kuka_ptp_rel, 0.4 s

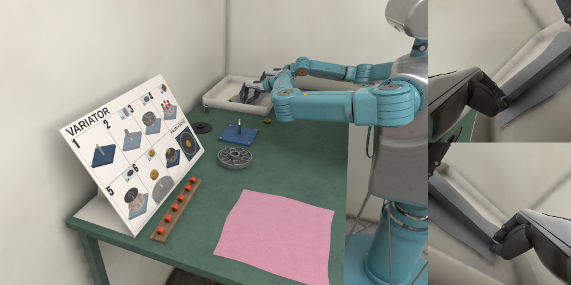R joints 77 29 -58 74 29 -42 36, 777 -172 31, 42 9 -90, 88 19 43, 0, tips 16 32 123, 22 45 124, 5 46 125. L joints 89 4 -82 68 10 -76 83, 741 25 32, 43 9 -90, -88 -19 -44, 0, tips 16 -34 123, 20 -46 124, 4 -43 124. Torso joints 159. Base. Camera -37 1072 565, 59 -63 -50, -73 -68 0

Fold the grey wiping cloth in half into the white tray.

R: PTP_REL {A1 0.09, A2 0.03, A3 0.02, A4 0.09, A5 0.08, A6 -0.13, A7 -0.03}
R: GRIP(22.0)
R: SET_thumb({thumb_x -2.0, thumb_y -16.8, thumb_z 4.6})
R: SET_index({index_x 1.5, index_y 30.7, index_z 5.5})
R: SET_middle({middle_x 0.0, middle_y 23.4, middle_z 2.9})
L: GRIP(23.8)
L: SET_thumb({thumb_x -2.0, thumb_y 19.9, thumb_z 4.6})
L: SET_index({index_x 1.2, index_y -34.2, index_z 6.0})
L: SET_middle({middle_x -0.5, middle_y -24.1, middle_z 3.0})
